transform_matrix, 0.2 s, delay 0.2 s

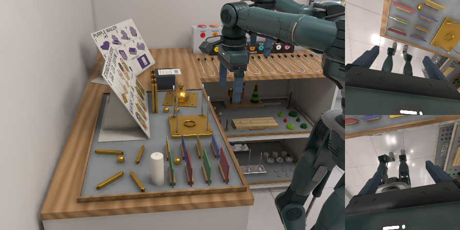R 298 -185 340, 0 0 -100, 0 -100 0, 110. L 482 40 292, 0 0 -100, 0 -100 0, 110. Base. Camera 795 872 665, -15 -87 -46, -98 18 -1
right matrix: 1.000 0.000 0.001 0.298 0.000 -1.000 -0.002 -0.185 0.001 0.002 -1.000 0.340; gripper: 0.110
left matrix: 1.000 0.001 0.002 0.482 0.001 -1.000 -0.002 0.040 0.002 0.002 -1.000 0.292; gripper: 0.110
base: 0.000 0.000 0.000

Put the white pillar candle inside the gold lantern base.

right matrix: 1.000 0.000 0.000 0.299 0.000 -1.000 0.000 -0.186 0.000 0.000 -1.000 0.339
left matrix: 1.000 0.001 0.000 0.483 0.001 -1.000 0.000 0.039 0.000 0.000 -1.000 0.291
base: 0.031 -0.045 -0.028
